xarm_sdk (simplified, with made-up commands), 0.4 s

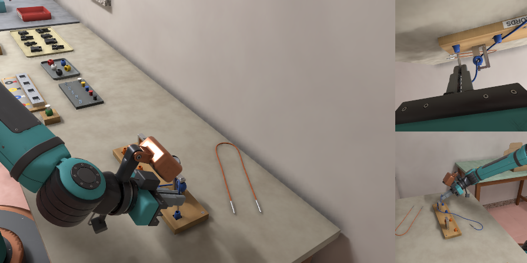R 587 -214 71, 81 33 -49, -38 92 0, 4. Camera 485 -712 566, 22 81 -55, 97 -21 7
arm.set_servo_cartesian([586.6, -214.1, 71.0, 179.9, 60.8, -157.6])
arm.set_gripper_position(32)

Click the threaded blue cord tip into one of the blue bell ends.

arm.set_servo_cartesian([587.3, -213.7, 59.3, 179.8, 60.7, -157.7])
arm.set_gripper_position(1)
